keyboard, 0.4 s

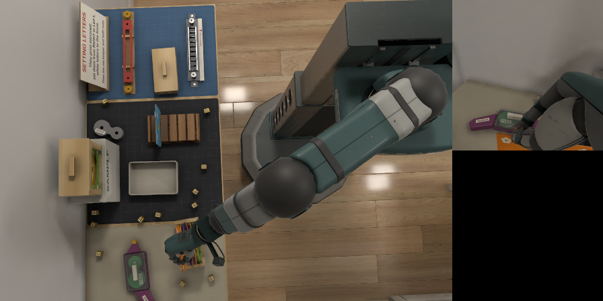R -119 1169 -167, -4 82 -57, -100 -1 6, 0, tips 16 39 124, 17 51 125, 7 45 62. Base. Camera 1398, 1 99 12, 100 -1 0

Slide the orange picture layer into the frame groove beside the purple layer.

> f7
